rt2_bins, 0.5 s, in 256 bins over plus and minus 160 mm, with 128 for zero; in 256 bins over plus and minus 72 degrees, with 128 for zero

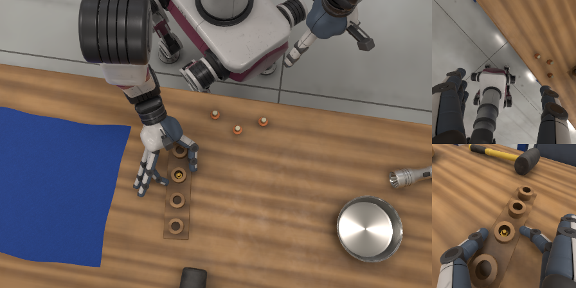R 467 -475 863, 77 -18 -61, -15 -98 10, 55, tips 0 -38 145, 23 99 132, 0 35 146, -23 99 132. L 452 -89 1065, 0 0 -100, 0 -100 0, 126, tips 0 76 145, 23 -74 147, 0 -74 147, -23 -74 147. Camera 652 -510 1918, -17 14 -98, 60 80 1

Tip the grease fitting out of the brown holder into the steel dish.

0 128 128 128 128 128 128 219 128 141 128 128 127 129 128 114 127 128 127 129 128 128 128 128 128 128 0 128 128 128 128 128 128 128 128 128 128 128 128
